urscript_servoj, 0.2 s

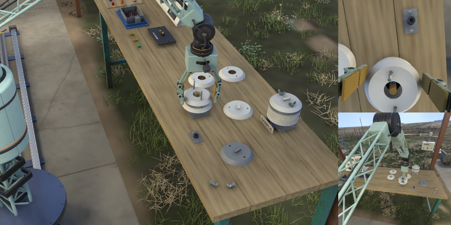R joints 56 53 87 0 41 -94, 519 -733 88, 0 0 -100, -60 80 0, 127. Torso joints 170. Base. Camera -789 -1374 1201, 66 40 -63, 52 -85 1
servoj([0.9835, 0.9192, 1.5187, 0.0018, 0.7078, -1.6322])
rq_move(71)
set_torso([0.170])
set_base([0.000, 0.000, 0.0000])

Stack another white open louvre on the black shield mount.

servoj([0.9836, 0.9360, 1.5255, 0.0021, 0.6786, -1.6326])
rq_move(85)
